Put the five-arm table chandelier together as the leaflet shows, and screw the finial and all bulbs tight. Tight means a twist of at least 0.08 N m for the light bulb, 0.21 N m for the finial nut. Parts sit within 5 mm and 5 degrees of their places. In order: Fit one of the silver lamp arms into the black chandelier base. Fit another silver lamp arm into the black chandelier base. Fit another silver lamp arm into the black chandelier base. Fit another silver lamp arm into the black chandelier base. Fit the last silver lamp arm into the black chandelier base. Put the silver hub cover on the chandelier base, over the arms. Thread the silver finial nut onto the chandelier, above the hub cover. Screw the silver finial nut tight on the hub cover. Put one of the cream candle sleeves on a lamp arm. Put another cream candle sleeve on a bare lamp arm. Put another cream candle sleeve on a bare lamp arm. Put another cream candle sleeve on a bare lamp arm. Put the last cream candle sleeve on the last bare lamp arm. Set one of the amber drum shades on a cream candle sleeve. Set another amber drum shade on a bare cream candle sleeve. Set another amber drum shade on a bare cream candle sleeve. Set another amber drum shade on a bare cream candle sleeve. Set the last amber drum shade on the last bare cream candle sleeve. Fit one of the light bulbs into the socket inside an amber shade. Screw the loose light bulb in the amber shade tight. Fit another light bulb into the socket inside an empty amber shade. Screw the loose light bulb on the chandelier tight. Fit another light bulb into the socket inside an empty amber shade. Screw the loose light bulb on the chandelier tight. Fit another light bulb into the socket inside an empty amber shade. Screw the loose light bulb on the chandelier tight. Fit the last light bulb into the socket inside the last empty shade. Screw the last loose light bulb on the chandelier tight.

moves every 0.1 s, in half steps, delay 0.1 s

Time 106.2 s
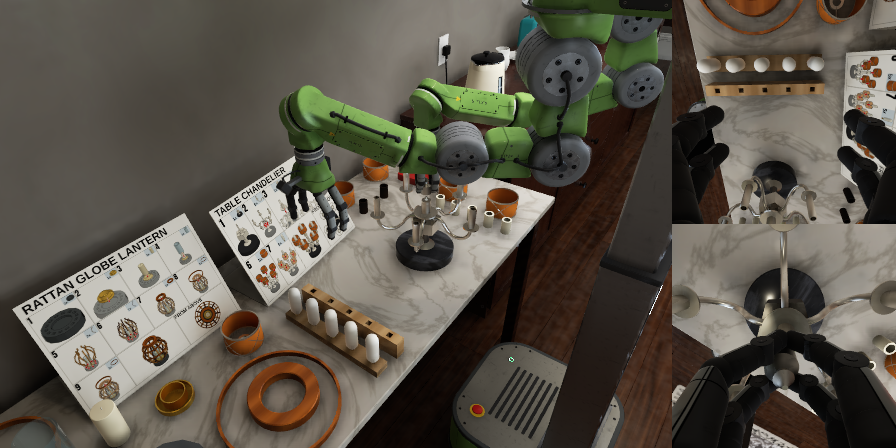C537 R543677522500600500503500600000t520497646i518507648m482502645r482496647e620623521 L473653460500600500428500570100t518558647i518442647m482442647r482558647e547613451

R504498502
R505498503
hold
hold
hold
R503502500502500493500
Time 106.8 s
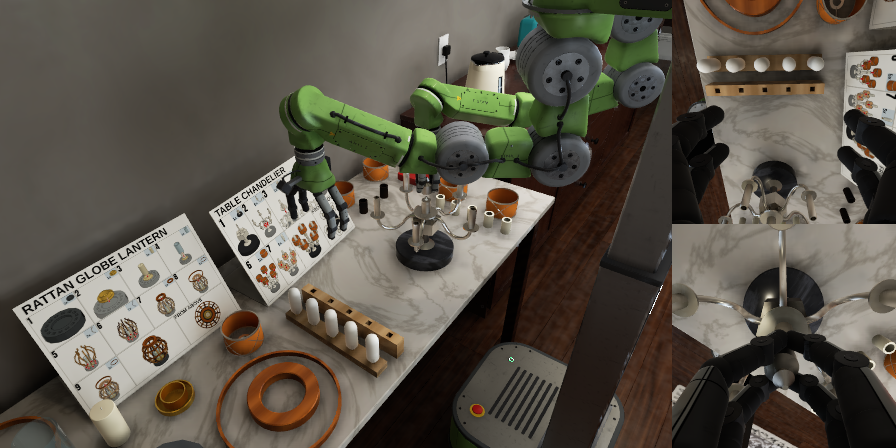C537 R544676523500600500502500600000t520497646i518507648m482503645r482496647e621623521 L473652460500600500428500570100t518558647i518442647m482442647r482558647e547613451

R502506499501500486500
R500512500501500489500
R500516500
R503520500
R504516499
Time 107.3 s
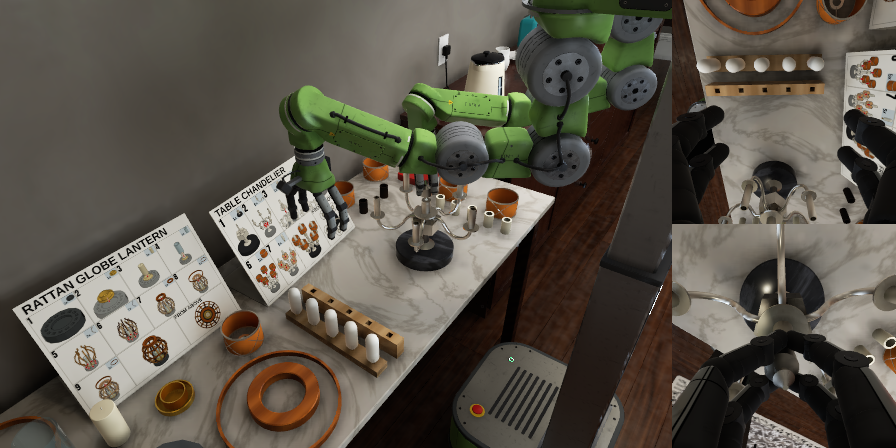C537 R544679523508600501503499600000t520497646i518507648m482502645r482496647e616622521 L473653460500600500428500570100t518558647i518442647m482442647r482558647e547613451

R506510500
hold
hold
hold
R504496502498500501500
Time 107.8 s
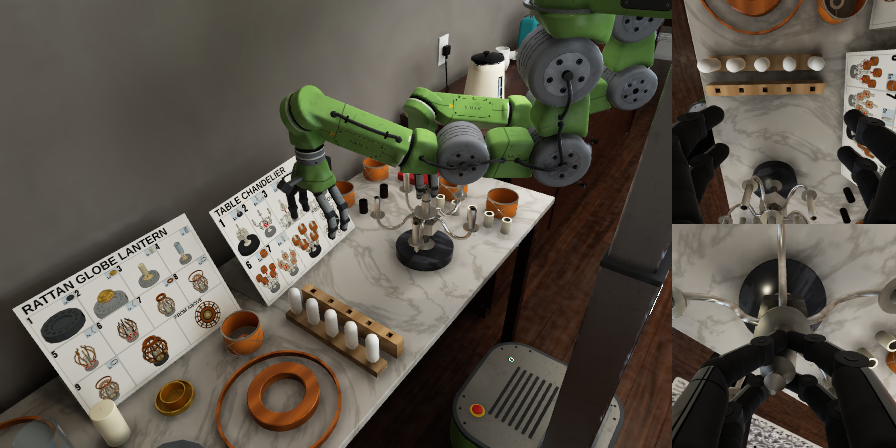C537 R544681523507600501502499600000t520497646i518507648m482502645r482495647e616623521 L473652459500600500428500570100t518558647i518442647m482442647r482558647e547613451

R504490502495500504500
R503488503491500505500
R504490505488500505500
R504492505487500506500 L504498499
R502494506488500505500t498505498i500488494m500494498r500509495
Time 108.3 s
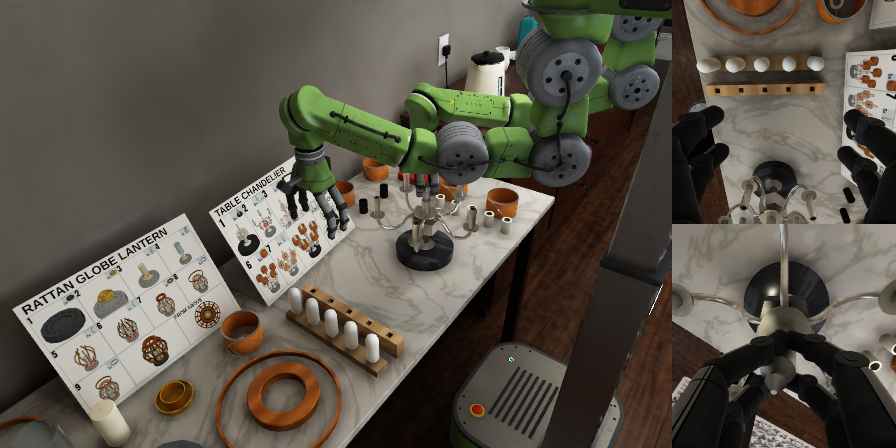C537 R544680523504600496502504600000t520497646i518507648m482501645r482495647e618623522 L473652460500600500428500570100t518558647i518442647m482442647r482558647e547613451

R504496505
Rt498512494i500479489m500486493r500518490
R503498500498500501500
Rm500485492r500518491
hold
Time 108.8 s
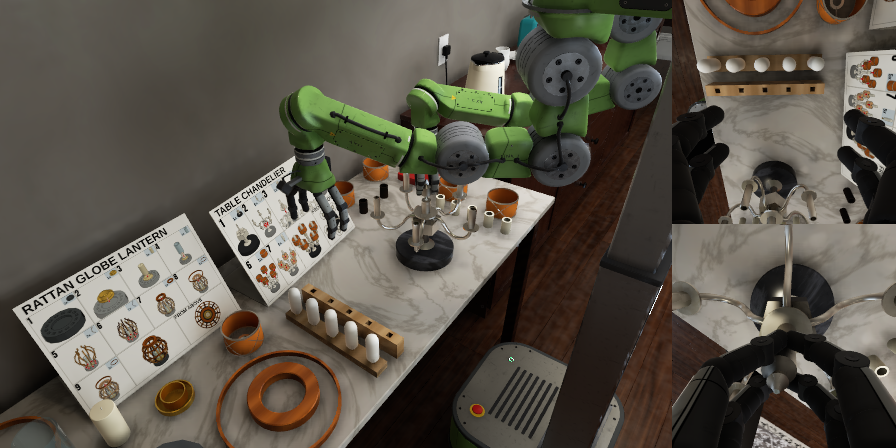C537 R544679524502599490502510599000t520497646i518507648m482502646r482496647e619624523 L473653459500600500428500570100t518558647i518442647m482442647r482558647e547613451

hold
hold
R503500497509500498500
R503500497514500498500
R503506497510500499500
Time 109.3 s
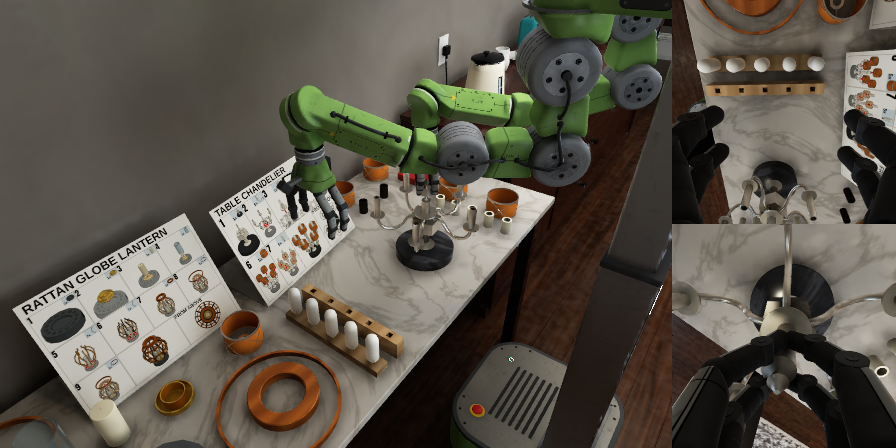C537 R544679524503600492502508600000t520497646i518507648m482502645r482495647e619624523 L473653460500600500428500570100t518558647i518442647m482442647r482558647e547613451

R504514499
R503518500
R501516502
R503510500
hold
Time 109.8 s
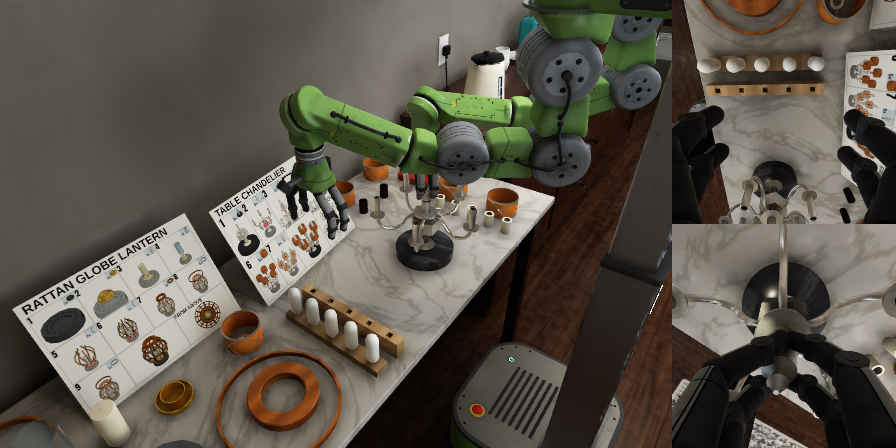C537 R544683524503600496502504600000t520498646i518508648m482502645r482496647e619625522 L473652459500600500428500570100t518558647i518442647m482442647r482558647e547613451

hold
hold
R503504500500548500500t498504498i500489495m500495498r500508496
R506504500500596500500t498511494i500479489m500485492r500518490
R506502500500616500500r500517491
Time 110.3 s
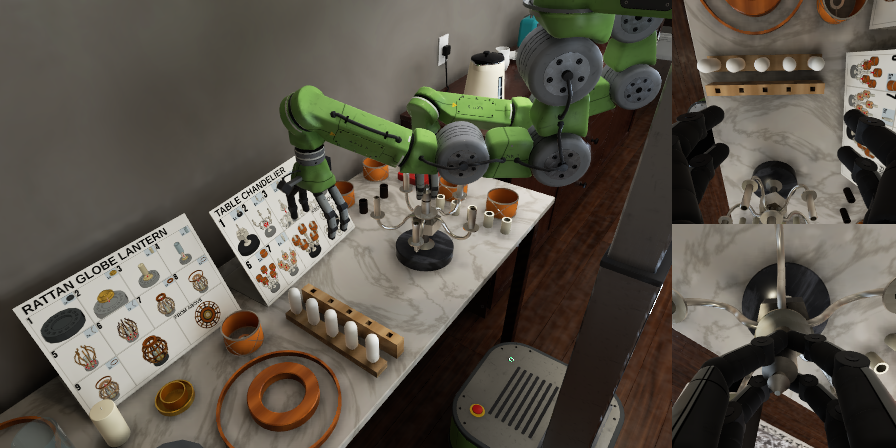C537 R544683524503600496515504599000t520497646i518508648m482503646r482496647e619626522 L473652459500600500428500570100t518558647i518442647m482442647r482558647e547613451

R506502500500618500500
R504502499502618499500t499507497i500485493m500489495r500510495
R504502499502618499500
R504500499501618502500m500489495
R504500499501618502500t499512494i500479489m500482491r500515492
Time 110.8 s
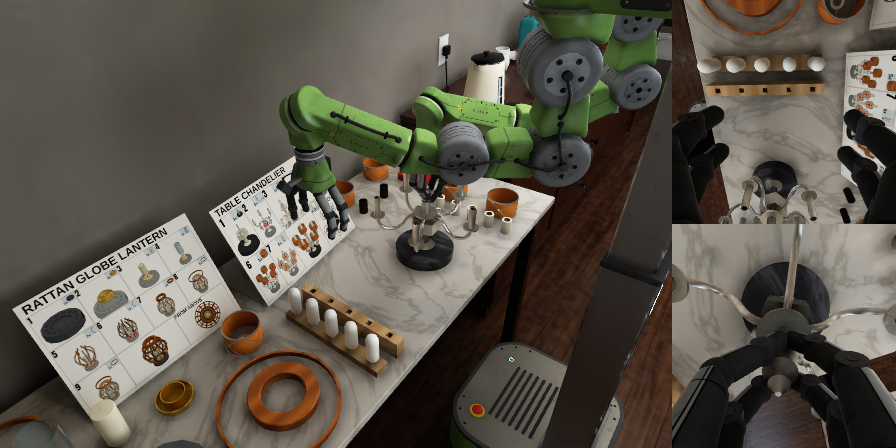C537 R545683523498600496594503534000t520497646i518507648m482504647r482498646e622632522 L473653459500600500428500570100t518558647i518442647m482442647r482558647e547613451

R504500499500618500500t499506497i500487494m500490495r500508496
R503500497500618500500t499512494i500479489m500482491r500515492
R503500497500618500500
R502500499500616500500
R502500499500616500500
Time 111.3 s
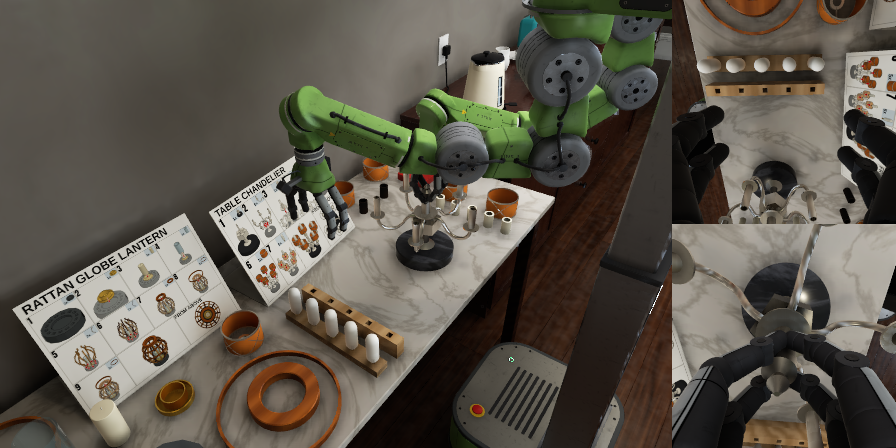C537 R544683522495600500573504432000t520497646i518507648m482504647r482498646e623638521 L473653459500600500428500570100t518558647i518442647m482442647r482558647e547613451

R502500499500618500500
R502500499500618500500
R503500500500616500500
R501500502500616500500
R501500502500616500500
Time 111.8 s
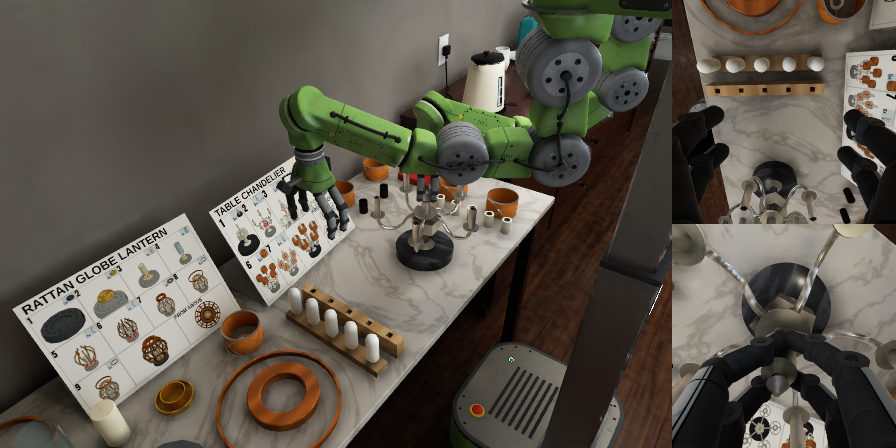C537 R544683522498600504474504403000t520497646i518507648m482505648r482498645e620641520 L473653459500600500428500570100t518558647i518442647m482442647r482558647e547613451

R501500502500616500500
R501498502500616500500
R501498502501618502500e487502503
R503498503501618502500m500480489
R504498502500616500500e494494505 Le497502500
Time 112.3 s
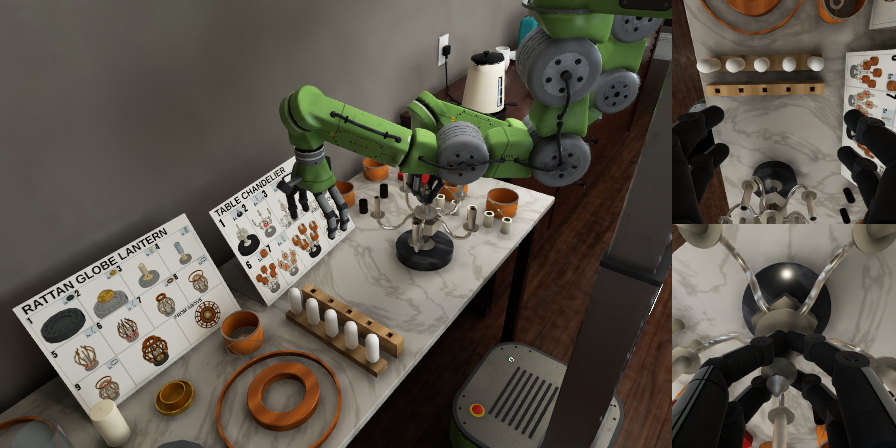C537 R543683523503600504403504478000t520497646i518507648m482507648r482498645e615642521 L473653460500600500428500570100t518558647i518442647m482442647r482558647e547613451

R504498502500616500500
R504498502501616502500
R504500502501610502500r500514493
R504500502500568500500t499506497i500486493m500486492r500507496
R503498500500524500500t499495499i500499497m500499496r500495500
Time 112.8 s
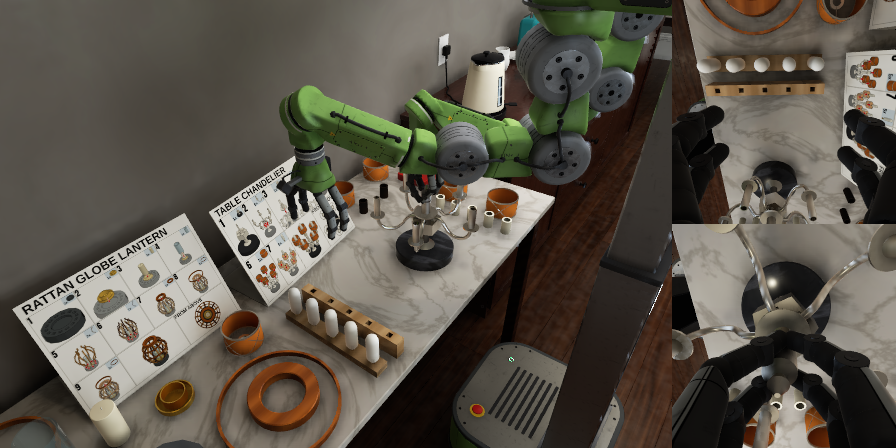C537 R543684524505600500433504574000t520497646i518507648m482508648r482499645e614644522 L473653460500600500428500570100t518558647i518442647m482442647r482558647e547614451

Rt499488500i500508498m500507498r500486501
Rt499488501i500509499m500508499r500486502
Rt499490501r500487502
Rt499494501r500490502
Rt500498500m500501500r500495501
